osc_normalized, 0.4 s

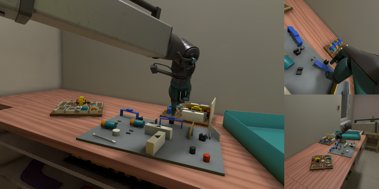R 647 -542 76, -1 0 -100, 99 -12 0, 11, tips 15 27 122, 15 68 123, 6 37 87, -9 31 79, -18 32 70. Base. Camera -6 -466 244, 98 7 -18, 8 -99 6

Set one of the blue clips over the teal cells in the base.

[0.025, 0.012, -0.084, 0.000, 0.000, 0.000, 0.79, 0.000, 0.000, 0.000, 0.000, 0.000, 0.000, 0.000, 0.000, 0.000, 0.000, 0.000, 0.000, 0.000, 0.000, 0.000, 0.000, 0.000, 0.000]
